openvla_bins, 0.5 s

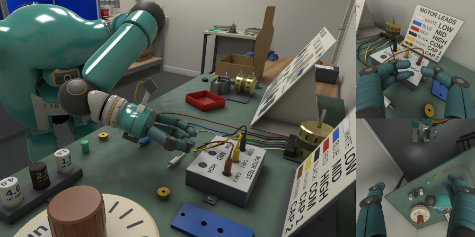R -359 -263 512, -5 90 44, 84 -20 50, 126, tips 0 -75 146, 12 74 147, -12 74 147. L 31 46 477, 93 37 3, -6 22 -97, 18, tips 0 18 129, 12 -17 131, -12 -17 130. Base. Camera 338, 5 -90 -44

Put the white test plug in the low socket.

128 128 128 128 128 128 255 128 128 128 128 128 128 128 128 128 115 115 137 101 71 167 35 128 128 128 128 128 128 128 128 128 128 128 128
